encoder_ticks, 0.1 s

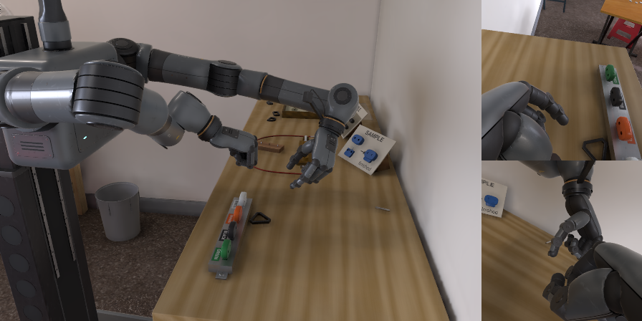R joints 95 48 -104 132 29 -69 126, 478 67 141, 15 23 -96, 98 5 17, 0, tips 38 62 103, 25 40 66, 6 40 65, -13 38 59. L joints 74 29 -68 29 -63 95 141, 595 80 125, -66 4 -75, -33 88 34, 36, tips 17 -11 123, 27 -81 125, 6 -44 75, -13 -40 67. Torso joints 614. Base. Camera 683 -889 592, -21 89 -40, 98 22 -2
3124,2588,867,3550,2373,1260,3487,0,38,62,103,25,40,66,6,40,65,-13,38,59,2895,2378,1277,2374,1333,3128,3652,36,17,-11,123,27,-81,125,6,-44,75,-13,-40,67,614,0,0,2048

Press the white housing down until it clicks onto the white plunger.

3124,2588,867,3549,2373,1260,3488,18,27,10,126,26,70,124,6,67,117,-13,48,104,2895,2378,1277,2374,1333,3128,3652,35,16,-11,123,26,-81,125,6,-43,74,-13,-40,66,614,0,0,2048
